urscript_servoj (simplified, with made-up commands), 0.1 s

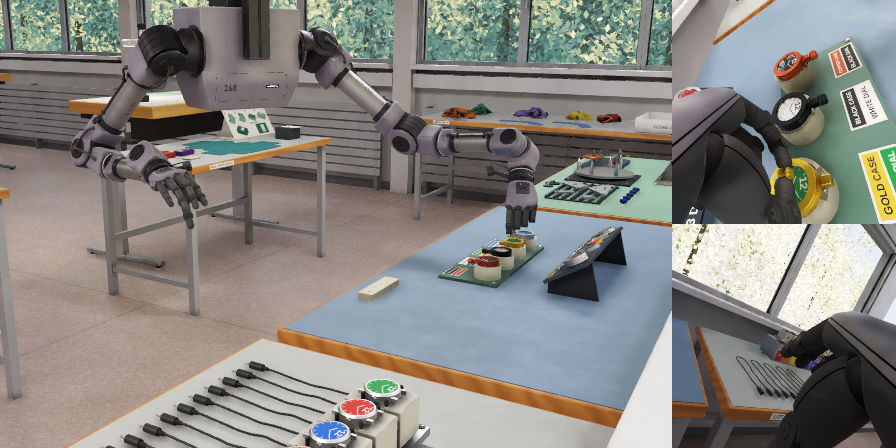R joints -42 22 135 -25 -22 55, 363 -300 190, 61 13 -78, 79 -16 59, 96, tips 15 -12 123, 26 105 124, 5 106 125, -16 106 122, -40 102 103. L joints 30 36 61 64 -79 -65, 549 489 68, 0 0 -100, -69 73 0, 1, tips 15 -33 108, 22 -55 110, 5 -44 65, -12 -42 59, -28 -40 53. Torso joints 547. Base. Camera 1823 -942 563, -80 55 -24, 57 82 1
right: servoj([-0.7325, 0.3836, 2.3557, -0.4288, -0.3842, 0.9529])
right: rq_move(0)
right: set_thumb([0.015, -0.012, 0.123])
right: set_index([0.026, 0.105, 0.124])
right: set_middle([0.005, 0.106, 0.125])
right: set_ring([-0.016, 0.106, 0.122])
right: set_little([-0.040, 0.102, 0.103])
left: servoj([0.5230, 0.6206, 1.0705, 1.1124, -1.3774, -1.1265])
left: rq_move(251)
left: set_thumb([0.015, -0.033, 0.108])
left: set_index([0.022, -0.055, 0.110])
left: set_middle([0.005, -0.044, 0.065])
left: set_ring([-0.012, -0.042, 0.059])
left: set_little([-0.028, -0.040, 0.053])
set_torso([0.547])
set_base([0.000, 0.000, 0.0000])

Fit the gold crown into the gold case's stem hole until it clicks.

right: servoj([-0.7338, 0.3845, 2.3556, -0.4316, -0.3837, 0.9560])
left: servoj([0.5085, 0.6238, 1.0909, 1.1165, -1.3764, -1.1174])
left: rq_move(254)
left: set_thumb([0.016, -0.037, 0.107])
left: set_index([0.022, -0.052, 0.108])
left: set_little([-0.027, -0.040, 0.052])
set_base([0.000, 0.000, -0.0002])
